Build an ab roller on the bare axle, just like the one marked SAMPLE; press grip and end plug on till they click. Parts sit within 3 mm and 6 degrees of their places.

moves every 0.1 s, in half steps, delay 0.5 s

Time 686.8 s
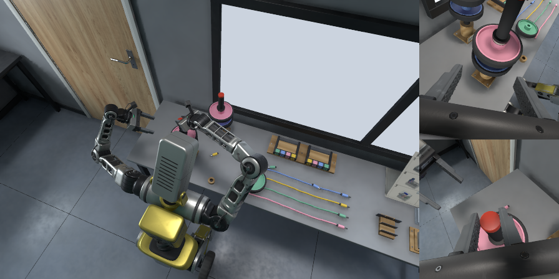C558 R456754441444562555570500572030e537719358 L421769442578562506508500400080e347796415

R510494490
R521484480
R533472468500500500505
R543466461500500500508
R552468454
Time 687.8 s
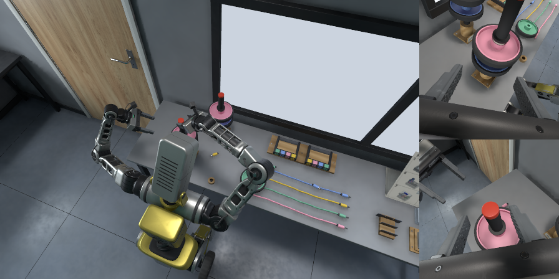C558 R464748433443561555570500572062e546720349 L421769442579562506508500400080e347796415

R517500486e512508484
hold
hold
hold
hold
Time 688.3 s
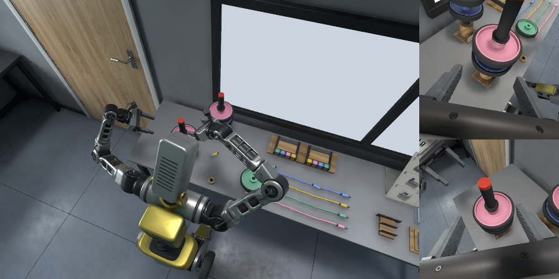C558 R479745421444561555570500572080e557725336 L421769441579562506508500400080e348796415

hold
hold
hold
hold
hold
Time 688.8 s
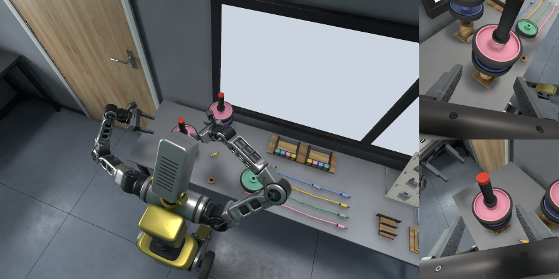C558 R480745419444562555570500572080e557725335 L421769442578562506508500400080e347796415

hold
hold
hold
hold
hold
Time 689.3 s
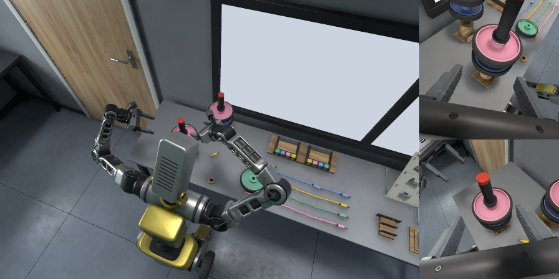C558 R480745420444562555570500572080e557725335 L421769442578562506508500400080e347796415

done
